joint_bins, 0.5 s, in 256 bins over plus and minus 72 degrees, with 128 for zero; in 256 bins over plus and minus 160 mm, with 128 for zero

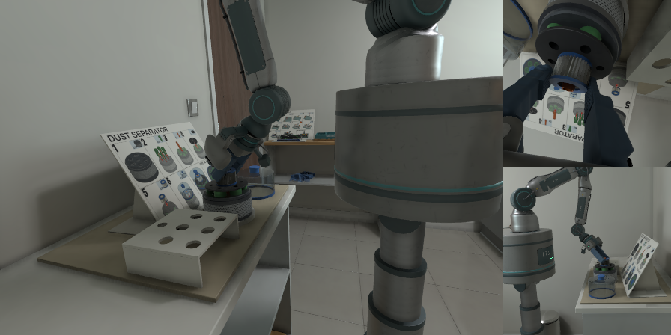R joints -50 59 135 38 -55 12, 407 261 1003, 70 6 -71, -9 100 0, 56. Torso joints 451. Base. Camera -93 702 1177, 63 -74 -23, -77 -64 -6

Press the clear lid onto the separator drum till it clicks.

128 126 129 129 129 127 198 128 128 128 128
